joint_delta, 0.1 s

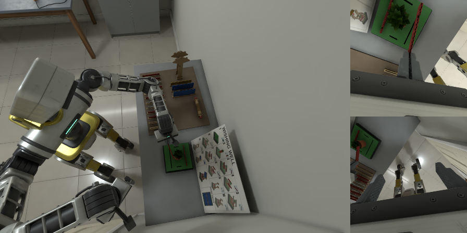R joints 132 28 -106 80 -56 101 -125, 450 -143 449, 0 0 -100, -10 -100 0, 110. L joints 55 37 -48 102 65 -102 6, 474 170 181, 12 -12 -99, -69 -73 0, 3. Torso joints 461. Base. Camera 584 -62 1123, -13 38 -92, 91 42 4

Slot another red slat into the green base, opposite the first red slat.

R500500500500500500500500 L521470480444501519396497 B500500500
